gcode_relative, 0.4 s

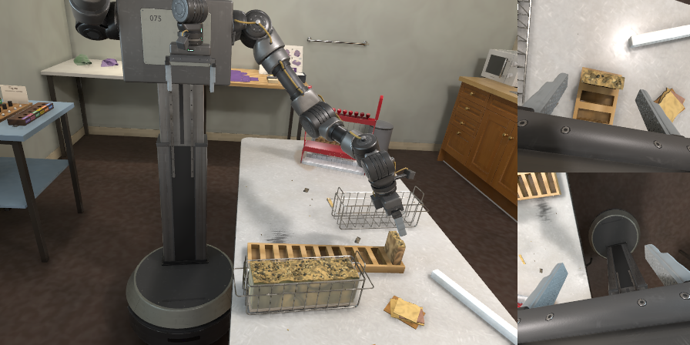R 312 46 494, 0 0 -100, 0 -100 0, 110. L 543 660 157, 6 46 -89, 99 -12 0, 96. Base. Camera 1377 62 750, -88 17 -44, 15 99 7

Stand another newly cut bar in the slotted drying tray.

T2 G91 G1 X-56.4 Y-67.6 Z20.7 A-4.1 B0.4 C-7.3 S96.3
